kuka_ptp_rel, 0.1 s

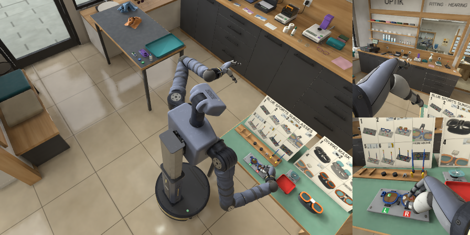R joints -12 28 18 96 75 -60 -8, 440 -331 881, 6 65 -76, 100 -7 2, 4, tips 17 30 125, 17 55 123, 7 44 68, -10 40 60, -21 40 54. L joints 93 49 -53 141 44 -105 120, 474 153 1403, 69 -45 -57, -70 -62 -36, 96, tips 15 12 123, 21 -106 124, 4 -106 125, -13 -107 122, -28 -104 102. Torso joints 812. Base. Camera -400 -448 2372, 32 46 -83, 83 -56 1

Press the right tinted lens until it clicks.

R: PTP_REL {A1 -0.05, A2 0.13, A3 0.10, A4 0.27, A5 0.00, A6 -0.13, A7 0.27}
R: GRIP(0.0)
R: SET_thumb({thumb_x 1.5, thumb_y 1.9, thumb_z -0.3})
R: SET_index({index_x 0.9, index_y -1.2, index_z -0.6})
R: SET_little({little_x 0.2, little_y 0.6, little_z -1.2})
